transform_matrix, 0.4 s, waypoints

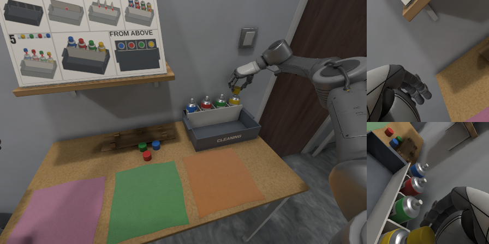R 772 -492 199, 33 -3 -95, 25 97 5, 29, tips 15 29 134, 26 73 136, 7 73 136, -12 67 131. L 489 397 249, -3 14 -99, -99 -15 1, 69, tips 12 -8 134, 25 -93 135, 6 -93 135, -11 -94 131. Base. Head -15 38. Camera 139 -23 546, 76 -20 -62, -26 -97 0
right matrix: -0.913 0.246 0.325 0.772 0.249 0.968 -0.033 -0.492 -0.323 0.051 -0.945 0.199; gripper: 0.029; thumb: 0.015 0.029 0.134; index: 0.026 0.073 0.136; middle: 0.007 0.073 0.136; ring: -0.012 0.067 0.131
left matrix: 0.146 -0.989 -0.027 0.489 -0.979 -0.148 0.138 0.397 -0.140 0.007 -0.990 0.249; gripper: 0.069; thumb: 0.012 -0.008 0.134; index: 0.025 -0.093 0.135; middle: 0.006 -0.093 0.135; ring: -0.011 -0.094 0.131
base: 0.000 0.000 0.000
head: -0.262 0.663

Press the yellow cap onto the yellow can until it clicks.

right matrix: -0.913 0.249 0.324 0.773 0.252 0.967 -0.031 -0.492 -0.321 0.054 -0.946 0.191; gripper: 0.013; thumb: 0.018 0.063 0.121; index: 0.022 0.050 0.128; middle: 0.007 0.061 0.131; ring: -0.012 0.068 0.131
left matrix: 0.146 -0.989 -0.027 0.488 -0.980 -0.148 0.136 0.397 -0.139 0.007 -0.990 0.249
